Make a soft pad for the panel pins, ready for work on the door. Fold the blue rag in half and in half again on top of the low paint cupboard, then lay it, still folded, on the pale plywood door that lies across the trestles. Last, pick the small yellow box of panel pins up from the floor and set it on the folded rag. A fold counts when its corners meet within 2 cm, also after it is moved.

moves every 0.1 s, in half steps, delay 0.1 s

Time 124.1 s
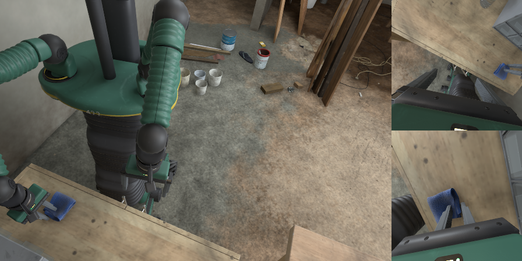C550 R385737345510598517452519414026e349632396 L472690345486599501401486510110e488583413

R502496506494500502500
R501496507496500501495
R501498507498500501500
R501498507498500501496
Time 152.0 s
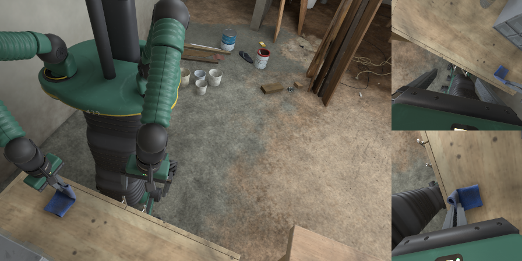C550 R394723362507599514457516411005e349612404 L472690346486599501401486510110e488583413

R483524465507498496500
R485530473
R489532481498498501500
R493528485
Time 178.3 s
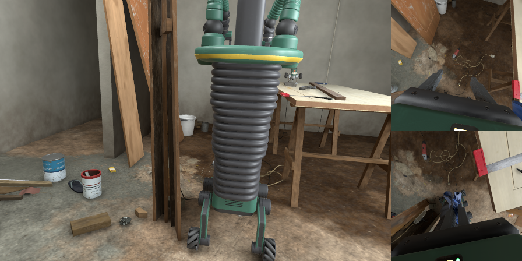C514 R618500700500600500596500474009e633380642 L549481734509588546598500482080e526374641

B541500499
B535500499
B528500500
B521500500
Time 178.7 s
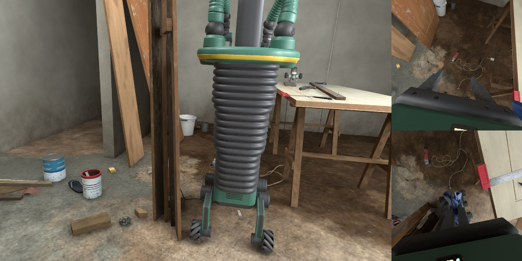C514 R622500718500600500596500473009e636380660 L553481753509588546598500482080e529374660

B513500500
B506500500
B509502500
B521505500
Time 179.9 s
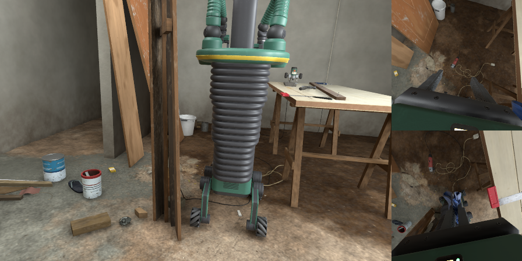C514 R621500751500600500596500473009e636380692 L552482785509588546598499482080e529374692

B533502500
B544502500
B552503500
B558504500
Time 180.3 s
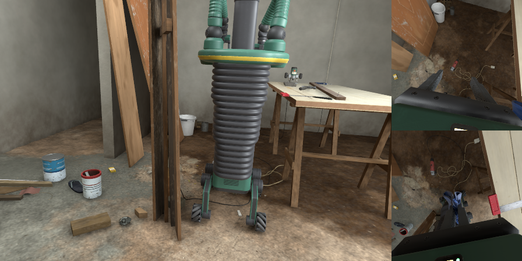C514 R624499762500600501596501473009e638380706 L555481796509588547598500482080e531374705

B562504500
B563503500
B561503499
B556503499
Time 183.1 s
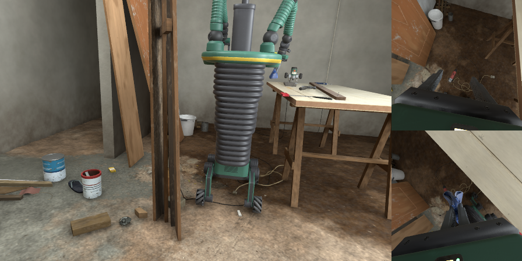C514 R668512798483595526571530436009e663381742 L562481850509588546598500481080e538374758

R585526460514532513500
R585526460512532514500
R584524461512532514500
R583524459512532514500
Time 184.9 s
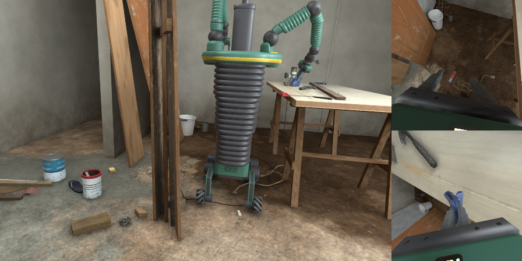C514 R707525781483583553525556421009e689405709 L562481850509588546598500481080e537374758

hold
R499506498504500503500
R500518496506500503500
R501530490509502504500
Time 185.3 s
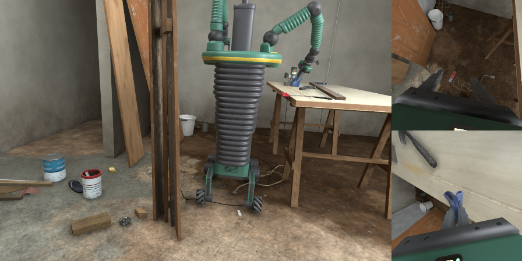C514 R707526781482582554525557422009e690406708 L562481850509588546598500481080e537374758

R502536487511502503500
R503536485510502501500
R503532480505500502500
R504530475503500501500
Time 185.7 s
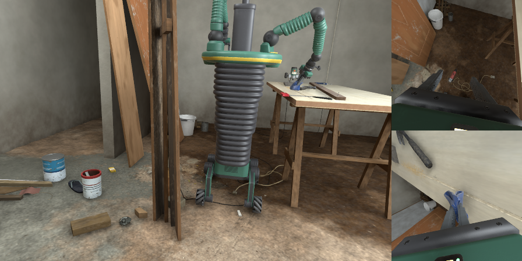C514 R708534778481578559524562426009e694416701 L562481850509588546598500481080e537374758

R505526472500500500500
R506524474495500498500
R505524477488500495500
R505524479483500493500
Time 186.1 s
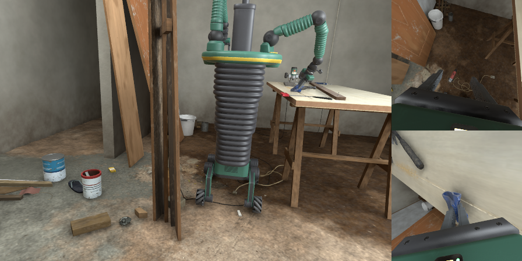C514 R709541773481580558525561424009e695421699 L562481850509588546598500481080e537374758

R505522479478500494500
R504518482478502494500
R503512485483502493500
R501506490489500497500
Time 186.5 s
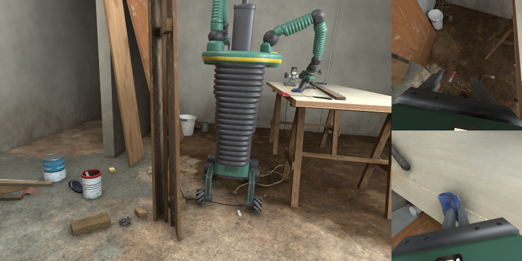C514 R710546769485587546527549417009e697418707 L562481850509588546598500481080e537374758

R500500496
hold
hold
R499500494485500494510
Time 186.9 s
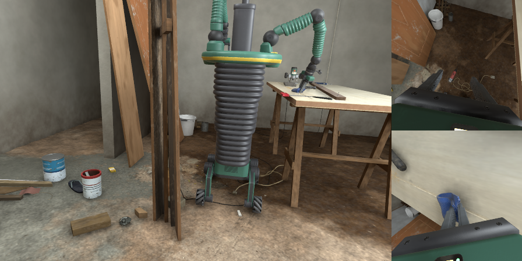C514 R711546769485589544527546416009e697416710 L562481850509588546598500481080e537374758

R501502490473500492515
R501500490472500490500
R501498490475500491510
R502498487480500493500
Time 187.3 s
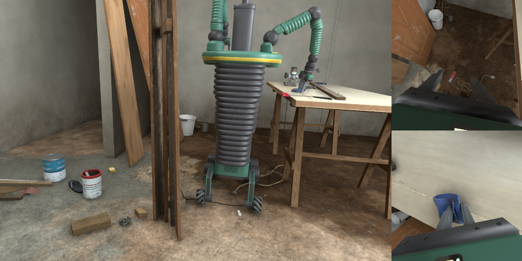C514 R711547767490595529529531409031e697410722 L562481850509588546598500481080e537374758

R502496487484500495509
R502498487486500496500
R501498490489500497509
R500498491
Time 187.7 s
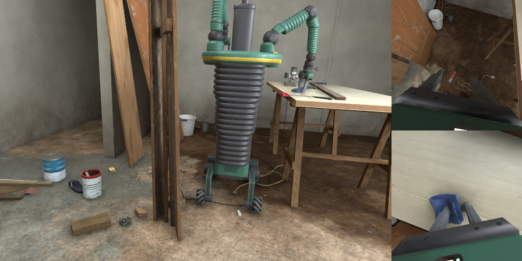C514 R712547765494598518530519407050e695406734 L562481850509588546598500481080e537374758

R499498494
R499498494499500498500
R500496496
R498484496
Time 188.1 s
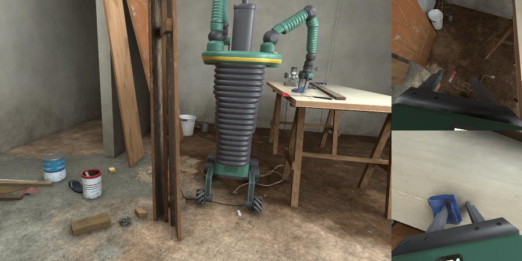C514 R712547764495598517530518406053e694406736 L562481850509588546598500481080e537374758

R498472496
R498456496
R492444498500498500478
R479440507500492500500
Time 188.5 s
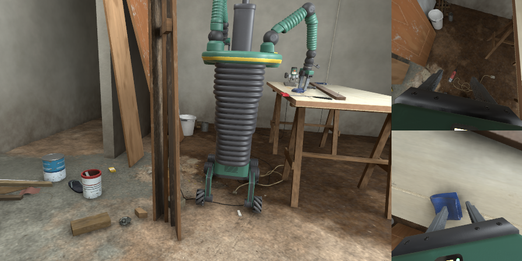C514 R712540763495599516530517406052e691402735 L562481850509588546598500481080e537374758

R464444517497484499500
R448448533496476497500
R431452545495472496500
R425456550495470496500
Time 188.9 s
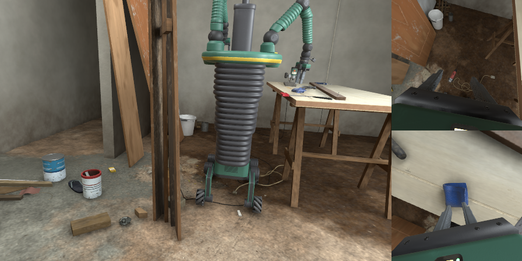C514 R704529768495599514543515411030e681392738 L562481850509588546598500482080e537374758

R422456549495470496500
R424456549496468497500
R424456549496468497500
R424456549496470497500
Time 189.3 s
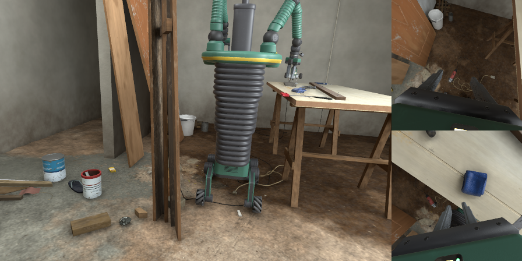C514 R690521778495599510560511421030e667384746 L562481850509588546598500482080e538374758

R424454549495470496500
R424454549496470497500
R425456550496468497500
R427456549496468497500
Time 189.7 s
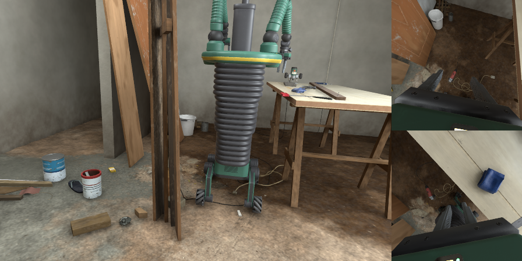C514 R672511790497600505578505438030e652379748 L562481850509588546598500482080e538374758

R427456549496470497500
R429458546496472497500
R436462542496474497500
R451470531497480499500
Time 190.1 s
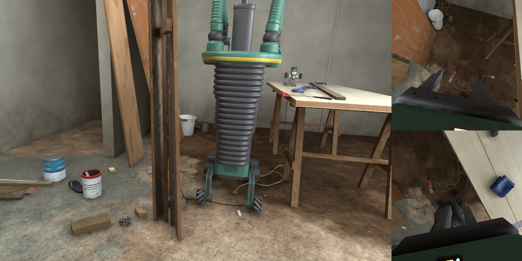C514 R659503799499600502589501454030e643377748 L562481850509588546598500481080e538374758

R469482519498488501500
R486490508500494500500
hold
R499498498
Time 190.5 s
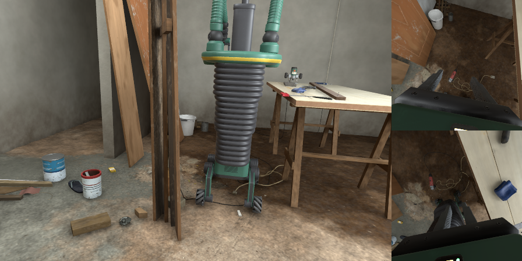C514 R652499804500600500593500464030e641376749 L561481850509588546598500481080e538374758

hold
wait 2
B500500502
B500502509
B499504520
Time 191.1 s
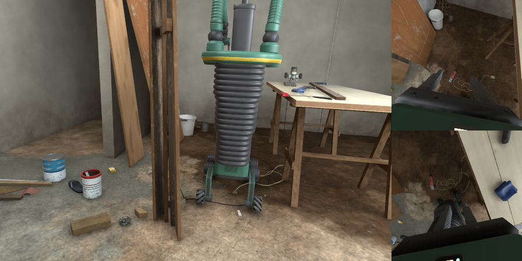C514 R651499804500600500594500465030e641376749 L561481850508588546598500482080e537374758

B499506530
B499507540
B499509549
B498511557
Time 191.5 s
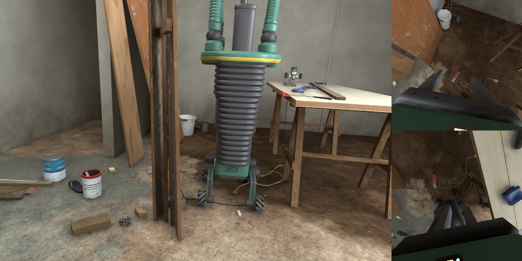C514 R640499811500600500597500474030e636376754 L546481847504588547600500492080e533374754

B497512563
B497513569
B498513574
B498514577
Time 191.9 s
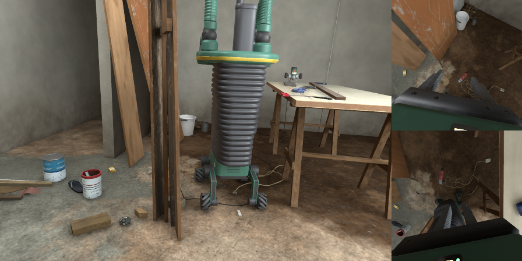C514 R616499821500600500600500494030e625376764 L516481838494588547599500512080e523374744

B497514578
B497514578
B497514577
B497514575
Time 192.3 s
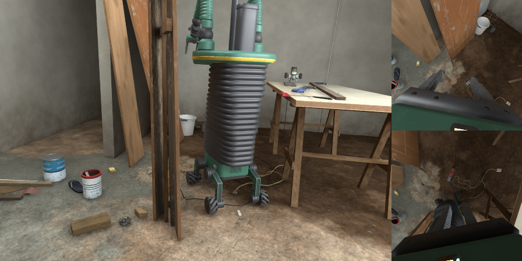C514 R586499827500600500598500518030e608376773 L485481819484588544593500536080e514374730

B497513571
B498512565
B498511558
B498510551
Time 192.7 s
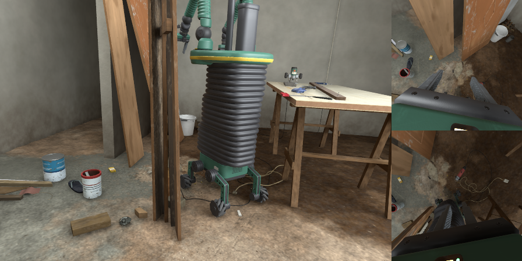C514 R559499826500600500592500539030e592376778 L462481796475588540584500554080e509374715

B499508543
B499506533
B499504523
B500502513
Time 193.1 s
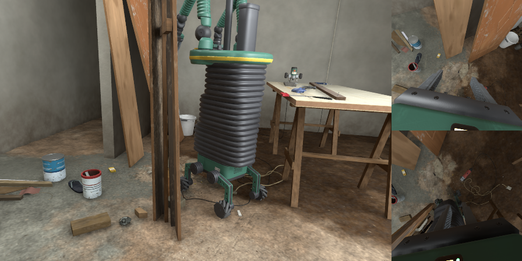C514 R544499822500600500587500549030e581376779 L451481781470588536577500564080e507374705

hold
hold
hold
hold
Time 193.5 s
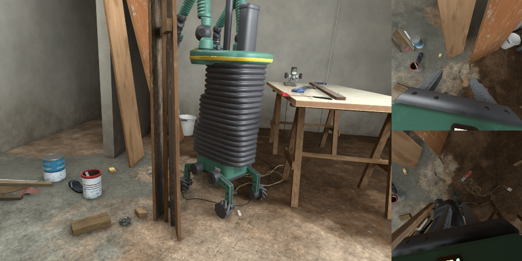C514 R542499822500600500586500551030e579376779 L450481780469588536576500565080e507374704

hold
hold
B502499501
B511496506
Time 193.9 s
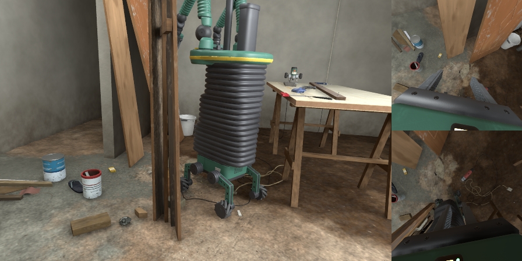C514 R542499822500600500586500551030e579376779 L450481780469588536576500565080e507374704

B523491514
B535487521
B545483526
B552481530
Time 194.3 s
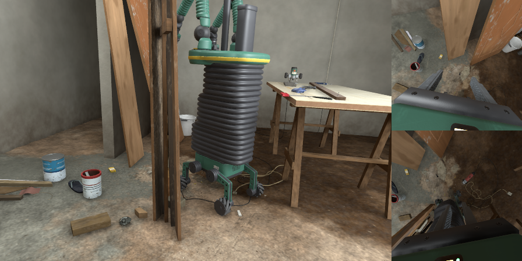C514 R533499832500600501584500555030e573376789 L443481785468588535572500569080e504374711

B556479533
B557479533
B555481532
B549483529
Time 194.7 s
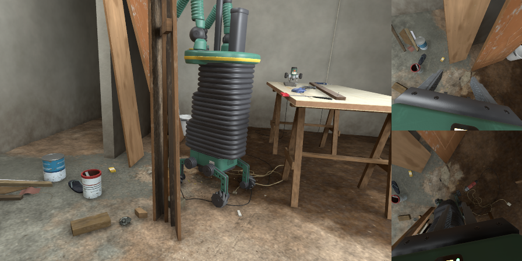C514 R512499855500600500578500563030e557376814 L427481799464588531565500576080e496374730

B541485524
B530489518
B518493511
B508498502
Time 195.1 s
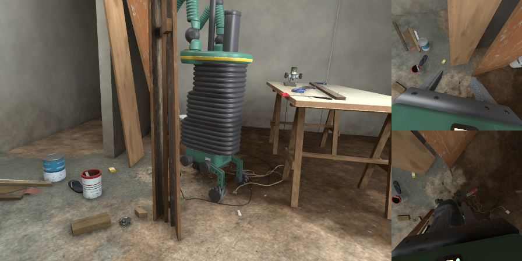C514 R496500868500600500573500568030e543376831 L415482807463589528560500580080e488374743

B508501488
B517504472
B529505457
B539506445
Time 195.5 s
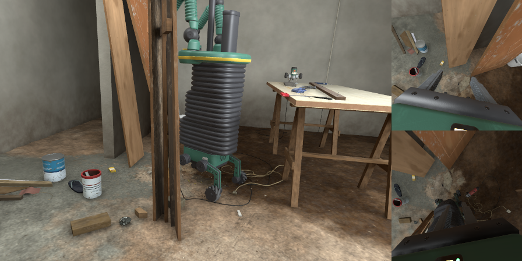C514 R498498870499600501577500564030e540376834 L414480814463588531564500577080e483374748

B544506437
B546506434
B544506437
B539506444
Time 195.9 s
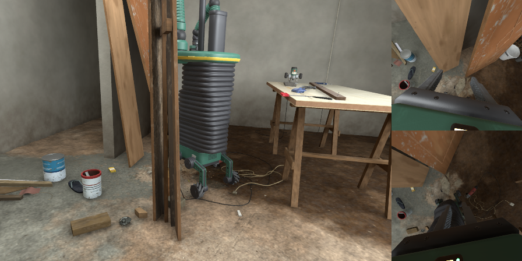C514 R500499887500600500588500548030e536376842 L406481848471588536578500563080e464374767

B531505455
B521503470
B509501487
hold
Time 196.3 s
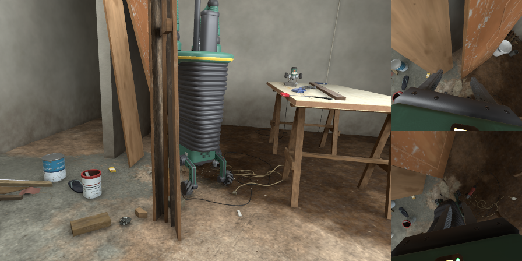C514 R504500897500600500593500537030e534376848 L406482869475589539585500553080e452374784

hold
hold
hold
hold
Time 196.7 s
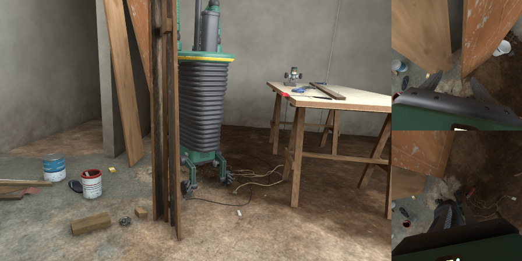C514 R505499896500600500593500537030e534376848 L407481868475588540585500553080e452374785

R500500500
R503502496 L503502496
R503510496e500514500 L503510494e500514500
R501518497e501524497 L501518497e502524499
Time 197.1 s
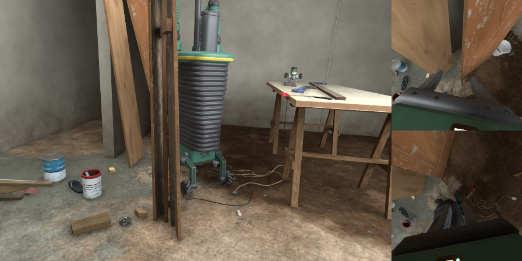C514 R504500896500600500593500537030e534376848 L407482868475588540585500553080e452374785

R499526498e501532497 L500526500e502532499
R500532500e499536498 L500532500e500536500
R502538499e500542500 L502538499e500542500
R501544497e500544504 L501544497e496544502
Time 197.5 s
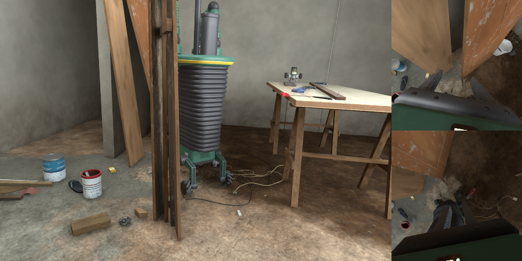C514 R504506896500600500593500537030e534383848 L407488868475588540585500553080e452381785

R501550497e499546510 L501550497e491544505
R501548497e499544507 L501548497e493544504
R500544500e500544504 L502544499e496542502
R502540499e500542500 L502540499e498542501
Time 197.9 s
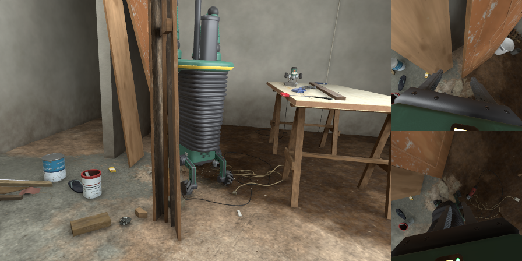C514 R504518896500600500593500537030e534392849 L407499868475588540585500553080e451390785

R501538497e500542500 L501538497e498542501
R501536497e501540497 L501536497e502542499
R501538497e500542500 L501538497e500542500
R500540500e499542503 L501540497e498542501
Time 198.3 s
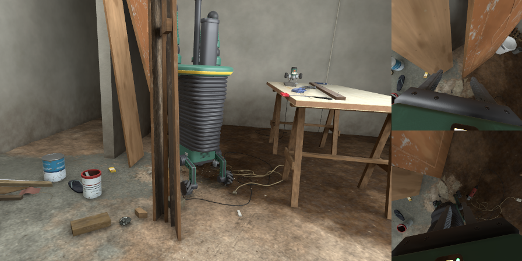C514 R504527896500600500593500537030e534401849 L407508868475588540585500553080e451399785

R500538500e499542503 L499538498e498542501
R501536497e499542498 L502536499e500542500
R501536497e501542497 L502536499e502542499
R501540497e500542500 L501540497e500542500
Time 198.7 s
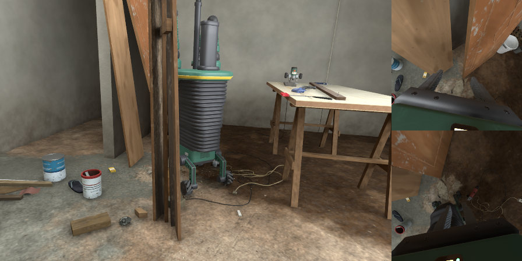C514 R504535896500600500593500537030e534410849 L407517868475588540585500553080e451408785

R502540499e501542502 L501540497e498542501
R500538500e500542500 L502538499e500542500
R500540500e498542501 L499540498e498542501
R501540497e500542500 L499540498e498542501
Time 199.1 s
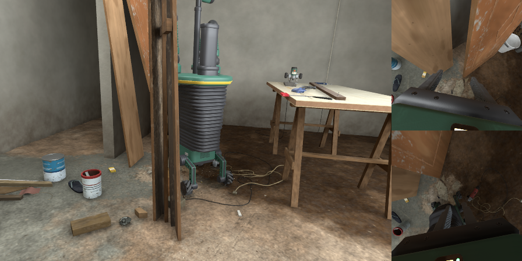C514 R504544896500600500593500537030e534419849 L407526868475588540585500553080e451417785

R501538497e502542499 L501538497e500542500
R502540499e501542502 L502538499e500542500
R502538499e500542500 L501538497e500542500
R501540497e500542500 L502540499e498542501
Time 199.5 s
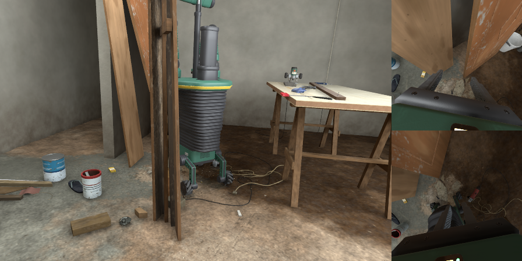C514 R505554896500600500593500537030e534428850 L407535868475588540585500553080e451426785

R499538498e500542500 L501538497e500542500
R499538498e500542500 L501538497e500542500
R502538499e500542500 L501538497e498542501
R502540499e500542500 L499540498e498542501
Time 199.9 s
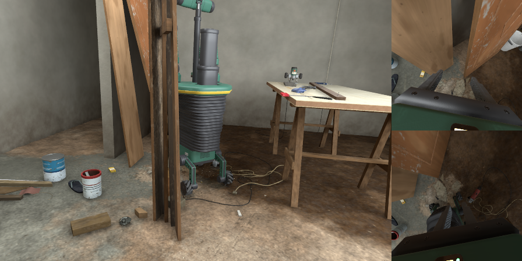C514 R504562896500600500593500537030e534437849 L407544868475588540585500553080e451435785

R499542498e499544503 L500540500e498542501
R499538498e500542500 L502538499e500542500
R502536499e500540500 L501538497e500542500
R502536499e500540500 L501536497e500542500
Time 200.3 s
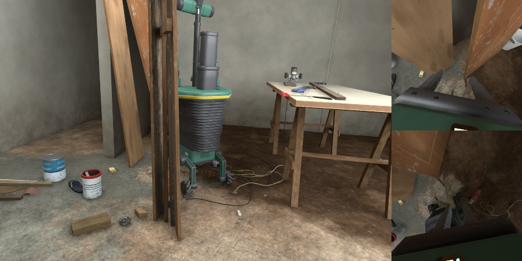C514 R504571896500600500593500537030e534446850 L407553868475588540585500553080e451444785

R501538497e500542500 L502538499e500542500
R499540498e500542500 L500540500e498542501
R502540499e500542500 L499540498e500542500
R502534499e500542496 L501534497e504542498
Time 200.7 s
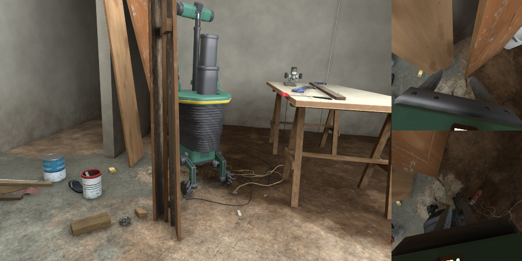C514 R504580896500600500593500537030e534455849 L407562868475588540585500553080e451453785

R501526497e501540490 L501526497e511542494
R499518498e501530493 L502518499e507530496
R500512500e500518500 L502510499e502518499
R502506499 L499504498
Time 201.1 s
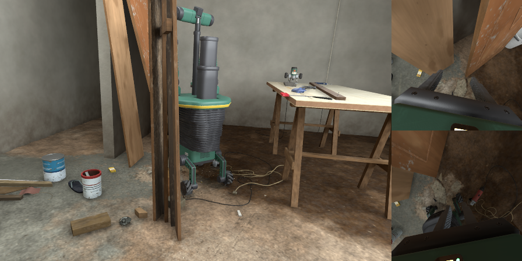C514 R504586896500600500593500537030e534463848 L407568868475588540585500553080e452461784

hold
hold
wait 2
L502500499
R500504500 L502504499
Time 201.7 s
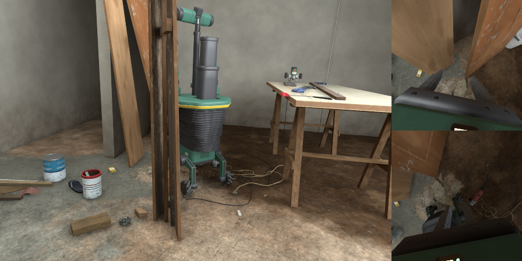C514 R505586896500600500593500537030e534464848 L407568868475588540585500553080e452462785

R500510500e498514501 L502510499e500514500
R499518498e499524498 L501518497e504524498
R501524497e501530497 L501524497e504532498
R502532499e500534500 L499530498e500534500
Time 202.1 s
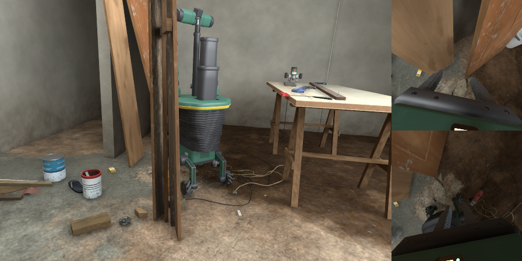C514 R504589896500600500593500537030e534466848 L407571868475588540585500553080e452464785

R500540500e499540503 L500540500e496540502
R499546498e500544504 L500546500e495542503
R502550499e500546509 L502550499e491544505
R502546499e499544507 L501548497e493544504
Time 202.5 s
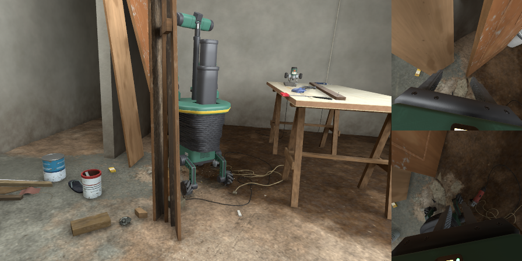C514 R504596896500600500593500537030e534474849 L407578868475588540585500553080e451472785

R500540500e500542500 L501540497e498542501
R499536498e499542498 L502536499e502542499
R499540498e501542502 L500540500e498542501
R500540500e500542500 L500540500e498542501
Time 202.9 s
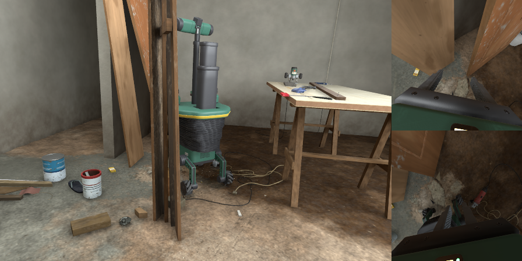C514 R504608896500600500593500537030e534484849 L407589868475588540585500553080e451481785

R502540499e500542500 L499540498e500542500
R501540497e500542500 L501540497e500542500
R501540497e500542500 L502538499e500542500
R500538500e500542500 L500536500e502542499
